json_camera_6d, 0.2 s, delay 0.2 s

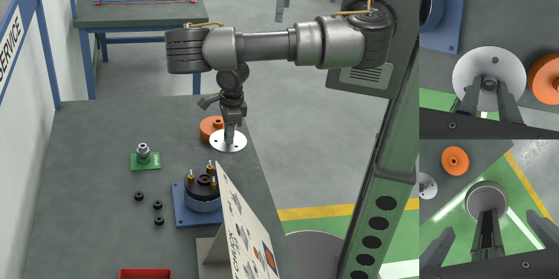R 216 -384 1406, -3 79 61, 29 -58 76, 110. L 56 -9 1402, -3 79 61, -14 -61 78, 26. Base. Camera 957, 3 -79 -61
{"right": {"position": [0.216, -0.384, 1.406], "rotation": [-0.956, -0.204, 0.213, 0.293, -0.576, 0.763], "gripper": 0.110}, "left": {"position": [0.056, -0.009, 1.402], "rotation": [-0.990, 0.062, -0.130, -0.141, -0.607, 0.782], "gripper": 0.026}, "base": [0.000, 0.000, 0.000]}

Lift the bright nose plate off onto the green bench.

{"right": {"position": [0.217, -0.383, 1.405], "rotation": [-0.956, -0.204, 0.213, 0.292, -0.576, 0.763], "gripper": 0.110}, "left": {"position": [0.059, 0.045, 1.459], "rotation": [-0.990, 0.059, -0.131, -0.140, -0.609, 0.781], "gripper": 0.000}, "base": [0.000, 0.000, 0.000]}
